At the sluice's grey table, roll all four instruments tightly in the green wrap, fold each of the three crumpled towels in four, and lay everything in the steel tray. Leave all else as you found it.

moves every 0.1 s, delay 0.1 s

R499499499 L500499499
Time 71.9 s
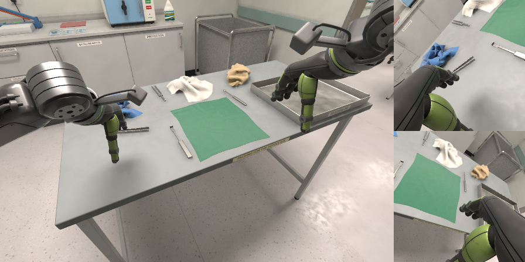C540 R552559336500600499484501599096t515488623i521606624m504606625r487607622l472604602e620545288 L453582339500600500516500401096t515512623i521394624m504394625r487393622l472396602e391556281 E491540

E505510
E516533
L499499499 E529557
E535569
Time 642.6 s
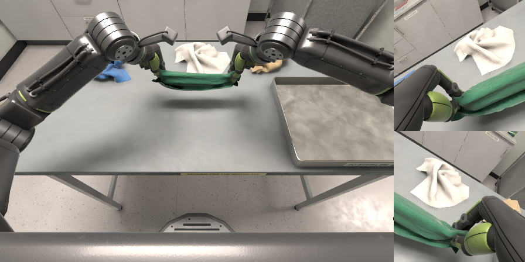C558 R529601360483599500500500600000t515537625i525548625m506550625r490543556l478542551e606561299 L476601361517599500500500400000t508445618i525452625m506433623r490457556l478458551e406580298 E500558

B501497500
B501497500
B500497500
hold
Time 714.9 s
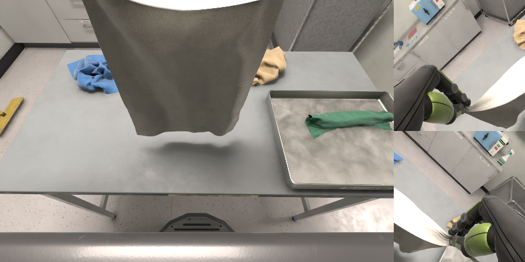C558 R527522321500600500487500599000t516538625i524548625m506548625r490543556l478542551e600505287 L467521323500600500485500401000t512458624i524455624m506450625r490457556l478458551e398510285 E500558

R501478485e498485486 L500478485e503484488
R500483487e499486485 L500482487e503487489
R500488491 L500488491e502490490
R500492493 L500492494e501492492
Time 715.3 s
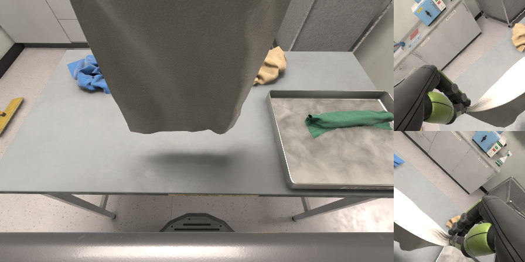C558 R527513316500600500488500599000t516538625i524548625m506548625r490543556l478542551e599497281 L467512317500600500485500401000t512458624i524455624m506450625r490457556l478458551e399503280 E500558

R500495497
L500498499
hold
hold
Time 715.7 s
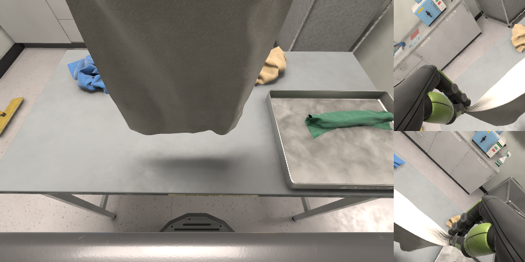C558 R527510314500600500488500599000t516538625i524548625m506548625r490543556l478542551e599496280 L467510316500600500485500401000t512458624i524455624m506450625r490457556l478458551e399501277 E500558

hold
hold
hold
hold
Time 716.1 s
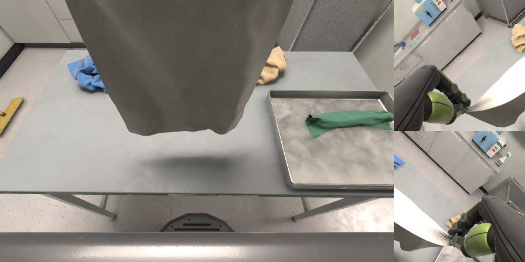C558 R527510314500600500488500599000t516538625i524548625m506548625r490543556l478542551e599496280 L467510316500600500485500401000t512458624i524455624m506450625r490457556l478458551e399501277 E500558

hold
hold
hold
hold
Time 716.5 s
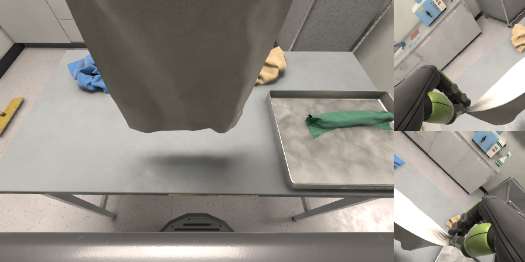C558 R527511314500600500488500599000t516538625i524548625m506548625r490543556l478542551e599496280 L467510316500600500485500401000t512458624i524455624m506450625r490457556l478458551e399501277 E500558

hold
hold
hold
hold
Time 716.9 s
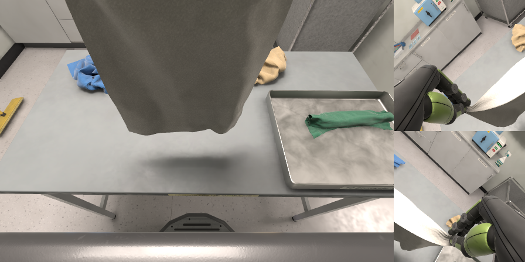C558 R527511314500600500488500599000t516538625i524548625m506548625r490543556l478542551e599496280 L467510316500600500485500401000t512458624i524455624m506450625r490457556l478458551e399501277 E500558

hold
hold
hold
hold
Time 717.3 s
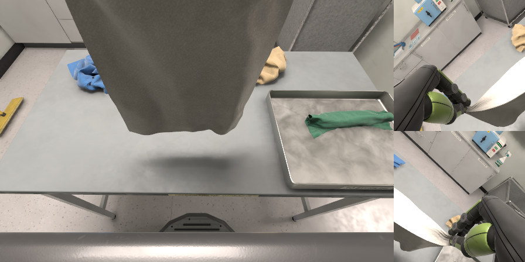C558 R527511314500600500488500599000t516538625i524548625m506548625r490543556l478542551e599496280 L467510316500600500485500401000t512458624i524455624m506450625r490457556l478458551e399501277 E500558

hold
hold
R501500498 L500500498
R501502498 L500502498
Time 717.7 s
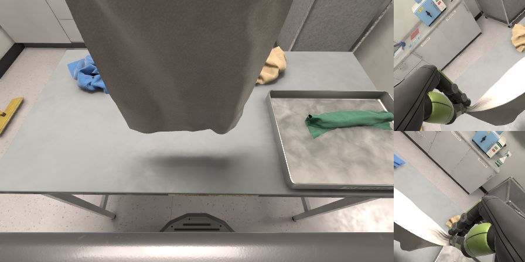C558 R527511314500600500488500599000t516538625i524548625m506548625r490543556l478542551e599496280 L467510316500600500485500401000t512458624i524455624m506450625r490457556l478458551e399501277 E500558

R500505497 L500505497
R500511496 L500511496
R500517495 L500517495
R500522494 L500522494
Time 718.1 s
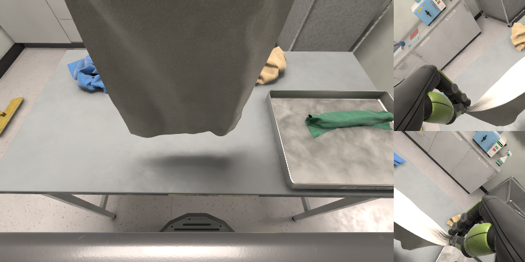C558 R527515313500600500488500599000t516538625i524548625m506548625r490543556l478542551e600497280 L467514315500600500485500401000t512458624i524455624m506450625r490457556l478458551e398502277 E500558

R500524495 L500524495
R501524498 L500524498
R500524502 L500524501
R500523508e505509504 L500523507
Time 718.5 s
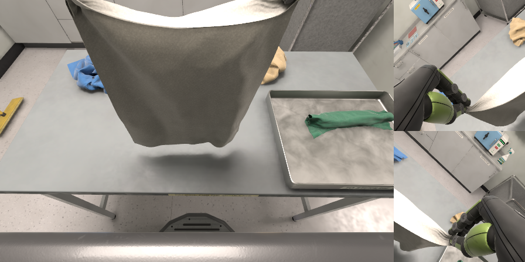C558 R528524312500600500487500599000t516538625i524548625m506548625r490543556l478542551e603501281 L467524314500600500485500401000t512458624i524455624m506450625r490457556l478458551e394507278 E500558

R501521513e504509504 L500521513e497508503
R501518517 L501518517
R501516520 L501516520
R501514523 L501514522
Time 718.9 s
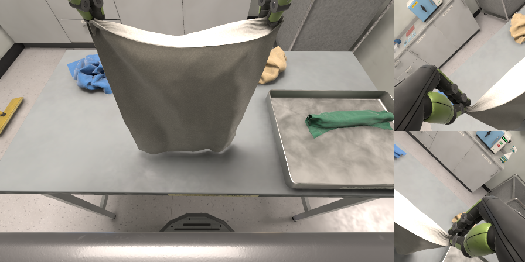C558 R528534318500600500487500599000t516538625i524548625m506548625r490543556l478542551e605505284 L467534320500600500485500401000t512458624i524455624m506450625r490457556l478458551e392510280 E500558

R501513524 L500512523
R500512523 L500512524
R500512523 L501513523
R501513522 L501514522
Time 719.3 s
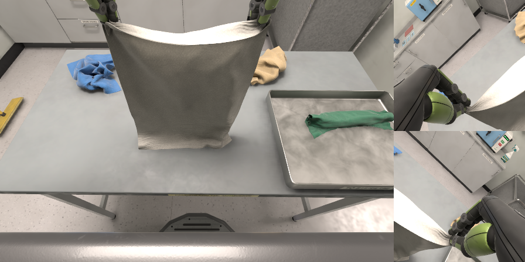C558 R528540328500600499487501599000t516538625i524548625m506548625r490543556l478542551e605510288 L467540330500600500485500401000t512458624i524455624m506450625r490457556l478458551e393514284 E500558

R501515522 L500515521
R501516521e498507507 L501515521
R500516521 L501516521
R500516521 L500516521
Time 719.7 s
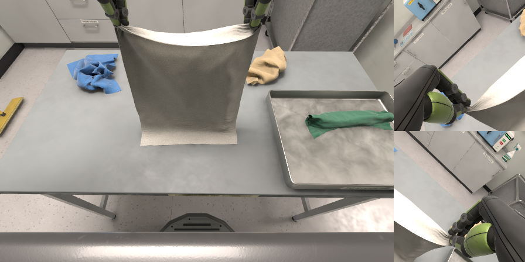C558 R528548339500600499487501599000t516538625i524548625m506548625r490543556l478542551e604514291 L467548341500600500485500401000t512458624i524455624m506450625r490457556l478458551e395518288 E500558

R501516521 L500516520e504506507
R501516521 L500516521
R501516521 L501516521
R501517521 L501516520
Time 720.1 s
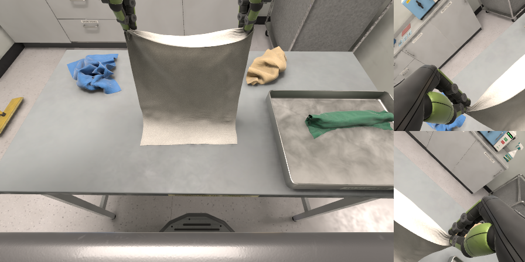C558 R528554347500600499487501599000t516538625i524548625m506548625r490543556l478542551e603518295 L467554349500600500485500401000t512458624i524455624m506450625r490457556l478458551e396521291 E500558

R501517520 L500517520
R501517520501501500500 L500517520
R501517520 L501517520
R500517520e494507507 L500517520
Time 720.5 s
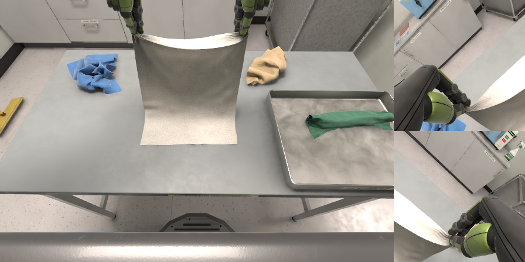C558 R528563358500600500488500599000t516538625i524548625m506548625r490543556l478542551e601523298 L467563360500600500485500401000t512458624i524455624m506450625r490457556l478458551e398526295 E500558

R500517520 L501517519
R501518519 L501518518
R501518517 L500519517e508506508
R500517515 L500517515
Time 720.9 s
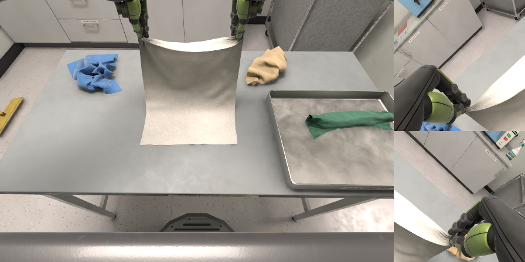C558 R528570366500600500487500599000t516538625i524548625m506548625r490543556l478542551e598526302 L467570367500600500485500401000t512458624i524455624m506450625r490457556l478458551e401530299 E500558

R500514512 L500513512
R501509508 L500509508
R501505505 L501505505
L501502502
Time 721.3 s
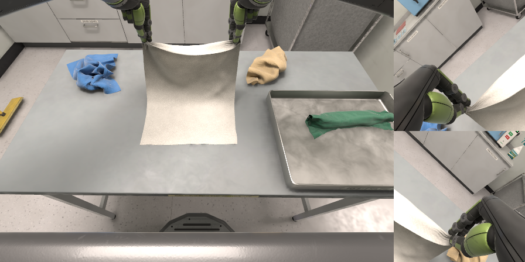C558 R528577372500600500487500599000t516538625i524548625m506548625r490543556l478542551e596530304 L467577373500600500485500401000t512458624i524455624m506450625r490457556l478458551e404532301 E500558

R500500499
hold
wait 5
R500501498 L499500497
R499504497 L499503495
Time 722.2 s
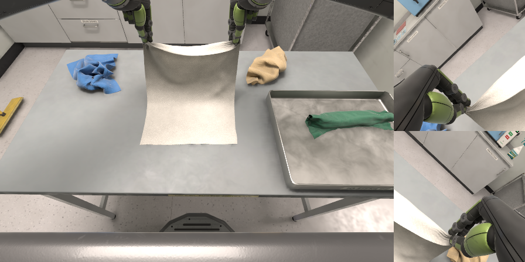C558 R528578372500600500487500599000t516538625i524548625m506548625r490543556l478542551e596531304 L468578374500600500485500401000t512458624i524455624m506450625r490457556l478458551e404532301 E500558

R499508495 L499508493
R499511494 L498511490
R499512491 L497513486
R499512487 L497513484
